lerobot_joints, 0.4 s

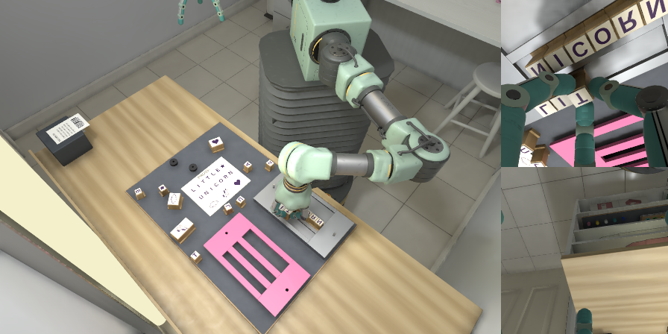R joints 111 36 -79 107 -117 136 115, 423 -158 236, 0 0 -100, 0 100 0, 142, tips 0 -82 147, 71 41 147, -71 41 147. L joints 86 109 -80 117 -124 115 99, 232 563 62, 1 -1 -100, -63 78 -2, 15, tips 0 13 146, 16 -9 146, -14 -8 146. Torso joints 259. Base. Camera 383 967 882, -6 -57 -82, -99 13 -1
{"right_j1.pos": 110.8, "right_j2.pos": 36.0, "right_j3.pos": -78.6, "right_j4.pos": 106.8, "right_j5.pos": -117.2, "right_j6.pos": 136.1, "right_j7.pos": 114.9, "right_grip.pos": 100, "right_thumb_x.pos": 0.0, "right_thumb_y.pos": -81.8, "right_thumb_z.pos": 146.7, "right_index_x.pos": 70.7, "right_index_y.pos": 40.8, "right_index_z.pos": 146.7, "right_middle_x.pos": -70.7, "right_middle_y.pos": 40.8, "right_middle_z.pos": 146.7, "left_j1.pos": 85.8, "left_j2.pos": 109.3, "left_j3.pos": -80.4, "left_j4.pos": 116.6, "left_j5.pos": -123.7, "left_j6.pos": 114.6, "left_j7.pos": 98.5, "left_grip.pos": 11, "left_thumb_x.pos": 0.0, "left_thumb_y.pos": 13.3, "left_thumb_z.pos": 146.0, "left_index_x.pos": 15.9, "left_index_y.pos": -8.7, "left_index_z.pos": 146.1, "left_middle_x.pos": -13.9, "left_middle_y.pos": -7.6, "left_middle_z.pos": 146.5, "t1.pos": 259.5, "forward.pos": 0.0, "left.pos": 0.0, "turn_left.pos": 0.0}

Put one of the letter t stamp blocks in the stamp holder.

{"right_j1.pos": 110.8, "right_j2.pos": 36.0, "right_j3.pos": -78.6, "right_j4.pos": 106.8, "right_j5.pos": -117.2, "right_j6.pos": 136.1, "right_j7.pos": 115.0, "right_grip.pos": 100, "right_thumb_x.pos": 0.0, "right_thumb_y.pos": -81.8, "right_thumb_z.pos": 146.7, "right_index_x.pos": 70.7, "right_index_y.pos": 40.8, "right_index_z.pos": 146.8, "right_middle_x.pos": -70.7, "right_middle_y.pos": 40.8, "right_middle_z.pos": 146.8, "left_j1.pos": 86.1, "left_j2.pos": 109.3, "left_j3.pos": -81.9, "left_j4.pos": 116.8, "left_j5.pos": -123.4, "left_j6.pos": 112.9, "left_j7.pos": 100.0, "left_grip.pos": 0, "left_thumb_x.pos": 0.0, "left_thumb_y.pos": 12.1, "left_thumb_z.pos": 145.6, "left_index_x.pos": 8.9, "left_index_y.pos": -7.4, "left_index_z.pos": 143.2, "left_middle_x.pos": -6.6, "left_middle_y.pos": -6.2, "left_middle_z.pos": 143.5, "t1.pos": 259.5, "forward.pos": 0.0, "left.pos": 0.0, "turn_left.pos": 0.0}
